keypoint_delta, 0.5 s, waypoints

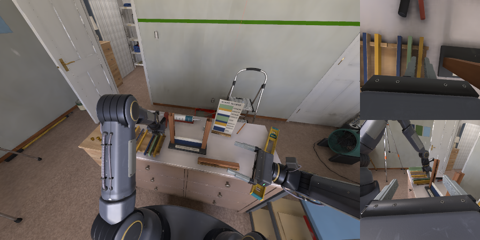R 214 429 246, -87 7 48, 46 -18 87, 110. L -144 655 561, 7 94 34, 98 0 -20, 19. Base. Camera 740, 0 68 73, 100 0 0

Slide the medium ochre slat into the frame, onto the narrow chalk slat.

R500500500 L505549518499500502499500501 B500500500
